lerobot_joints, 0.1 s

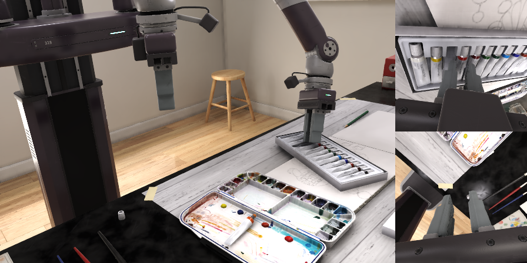R joints -26 29 34 80 0 37 149, 440 0 236, 0 0 -100, 84 -54 0, 26. L joints 36 80 13 54 35 43 1, 495 397 44, 17 -36 -92, 88 -36 31, 16. Torso joints 794. Camera 960 -343 427, -72 57 -38, 64 76 -7
{"right_j1.pos": -26.4, "right_j2.pos": 28.7, "right_j3.pos": 34.4, "right_j4.pos": 80.4, "right_j5.pos": 0.1, "right_j6.pos": 36.6, "right_j7.pos": 148.8, "right_grip.pos": 28, "left_j1.pos": 36.1, "left_j2.pos": 80.2, "left_j3.pos": 13.4, "left_j4.pos": 53.7, "left_j5.pos": 35.4, "left_j6.pos": 42.9, "left_j7.pos": 0.5, "left_grip.pos": 17, "t1.pos": 794.3}

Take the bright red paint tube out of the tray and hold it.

{"right_j1.pos": -26.4, "right_j2.pos": 28.7, "right_j3.pos": 34.4, "right_j4.pos": 80.4, "right_j5.pos": 0.1, "right_j6.pos": 36.6, "right_j7.pos": 148.8, "right_grip.pos": 28, "left_j1.pos": 36.1, "left_j2.pos": 81.5, "left_j3.pos": 12.9, "left_j4.pos": 52.5, "left_j5.pos": 35.1, "left_j6.pos": 43.1, "left_j7.pos": 0.8, "left_grip.pos": 17, "t1.pos": 794.3}
